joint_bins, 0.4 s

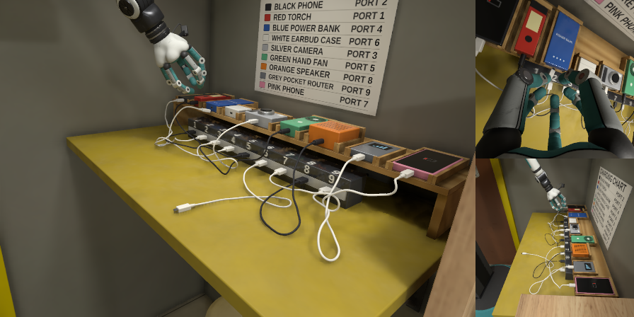R joints -27 61 88 91 -23 51, 715 223 176, 59 -14 -80, -46 -87 -18, 32, tips 0 -24 147, 23 -7 146, 14 20 147, -14 19 147, -23 -7 147. Torso joints 964. Base. Camera 196 -578 300, 62 71 -34, 76 -64 5

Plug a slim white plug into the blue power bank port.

132 141 112 136 131 116 52 128 128 128 128 128 128 128 128 128 128 128 128 128 128 128 128 128 128 128
